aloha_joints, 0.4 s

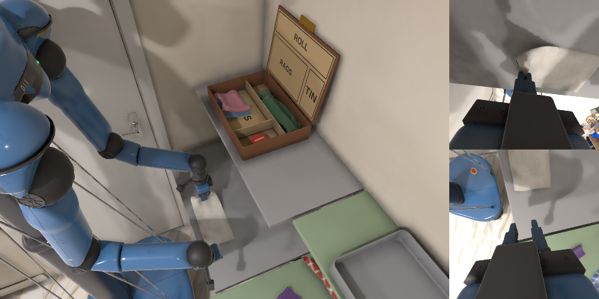R joints 19 -16 104 18 -83 -112, 355 -236 122, 17 27 -95, 98 0 18, 31. L joints -25 5 74 2 -78 24, 418 52 63, 0 -4 -100, 0 -100 4, 3. Torso joints 839. Base. Camera 303 -669 1196, 20 63 -75, 93 -36 -5
[-0.428, 0.087, 1.286, 0.037, -1.360, 0.418, 0.04, 0.329, -0.282, 1.807, 0.321, -1.454, -1.951, 0.33, 0.839, 0.000, 0.000, 0.000]

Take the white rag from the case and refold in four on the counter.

[-0.435, 0.087, 1.313, 0.029, -1.392, 0.409, 0.00, 0.329, -0.282, 1.807, 0.321, -1.454, -1.952, 0.33, 0.839, 0.000, 0.000, 0.000]
